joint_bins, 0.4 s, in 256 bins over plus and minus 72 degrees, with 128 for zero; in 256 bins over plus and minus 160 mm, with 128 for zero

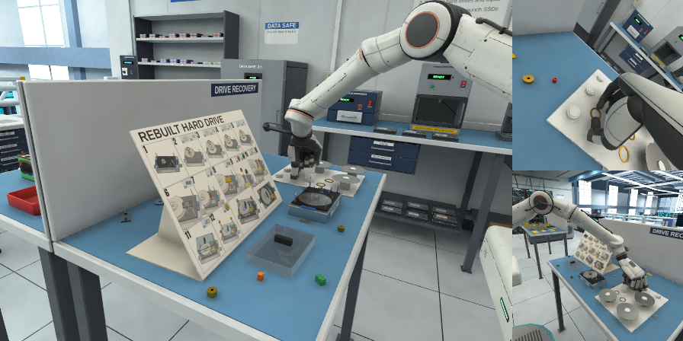R joints 29 56 68 -61 47 74, 701 -459 -2, 1 -3 -100, 17 -98 3, 11, tips 25 42 155, 26 88 157, 9 61 100, -14 57 89, -30 57 80. Torso joints 590. Base. Camera 340 571 369, 44 -85 -31, -88 -47 4

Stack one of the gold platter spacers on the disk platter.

126 120 136 127 128 130 0 127 121 131 126 134 132 128 128 123 128 129 124 127 129 125 128 128 128 128
